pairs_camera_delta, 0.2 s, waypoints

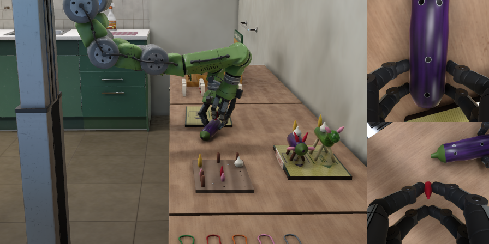R 138 -18 1972, -23 86 45, 52 -29 81, 6, tips 19 -10 147, 18 12 146, -18 6 146, -18 -5 145. L 126 11 2173, -1 97 25, -93 -10 36, 43, tips 18 29 146, 18 -30 146, -18 -30 146, -18 29 146. Base. Camera 646, 0 -96 -27

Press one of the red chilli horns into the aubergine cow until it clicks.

R: position x=+0 y=-2 z=+55 rotation rx=+5.2 ry=-6.9 rz=-1.4 grip=-6 thumb thumb_x=+0 thumb_y=+11 thumb_z=-5 index index_x=+0 index_y=-17 index_z=-8 middle middle_x=+0 middle_y=-13 middle_z=-7 ring ring_x=+0 ring_y=+14 ring_z=-8 | L: position x=+0 y=+0 z=+0 rotation rx=-0.1 ry=+0.0 rz=+0.0 grip=-15 thumb thumb_x=+0 thumb_y=-25 thumb_z=-9 index index_x=+0 index_y=+35 index_z=-14 middle middle_x=+0 middle_y=+35 middle_z=-14 ring ring_x=-1 ring_y=-33 ring_z=-12 | base forward=+0 left=+0 turn_left=+0.0
